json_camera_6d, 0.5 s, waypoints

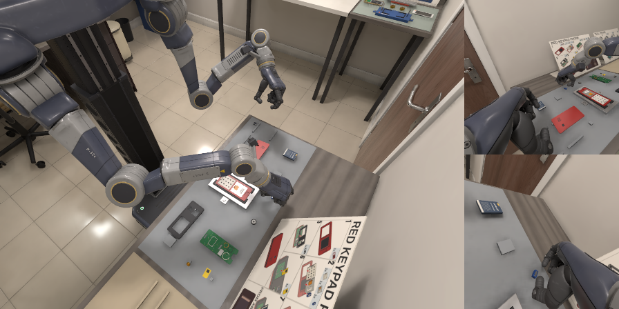R 142 141 771, 1 63 78, 100 6 -6, 11, tips 17 29 106, 18 65 108, 7 44 74, -10 40 66, -22 40 60. L 122 -173 847, -23 87 43, -67 -46 58, 27, tips 16 -18 107, 16 -76 107, 6 -43 74, -10 -41 66, -21 -40 60. Base. Camera 736, -2 -57 -82
{"right": {"position": [0.142, 0.141, 0.771], "rotation": [0.088, -0.776, 0.624, 0.996, 0.061, -0.064], "gripper": 0.011, "thumb": [0.017, 0.029, 0.106], "index": [0.018, 0.065, 0.108], "middle": [0.007, 0.044, 0.074], "ring": [-0.010, 0.040, 0.066], "little": [-0.022, 0.040, 0.060]}, "left": {"position": [0.122, -0.173, 0.847], "rotation": [-0.709, 0.152, -0.688, -0.666, -0.465, 0.584], "gripper": 0.027, "thumb": [0.016, -0.018, 0.107], "index": [0.016, -0.076, 0.107], "middle": [0.006, -0.043, 0.074], "ring": [-0.010, -0.041, 0.066], "little": [-0.021, -0.040, 0.060]}, "base": [0.000, 0.000, 0.000]}

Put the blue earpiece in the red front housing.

{"right": {"position": [0.142, 0.152, 0.786], "rotation": [0.105, -0.775, 0.623, 0.994, 0.076, -0.073], "gripper": 0.011, "thumb": [0.017, 0.029, 0.106], "index": [0.017, 0.064, 0.107], "middle": [0.007, 0.044, 0.075], "ring": [-0.010, 0.040, 0.066], "little": [-0.021, 0.040, 0.060]}, "left": {"position": [0.123, -0.173, 0.847], "rotation": [-0.709, 0.152, -0.689, -0.666, -0.464, 0.583], "gripper": 0.027, "thumb": [0.016, -0.018, 0.107], "index": [0.016, -0.076, 0.107], "middle": [0.006, -0.043, 0.074], "ring": [-0.010, -0.041, 0.066], "little": [-0.021, -0.040, 0.059]}, "base": [0.000, 0.000, 0.000]}
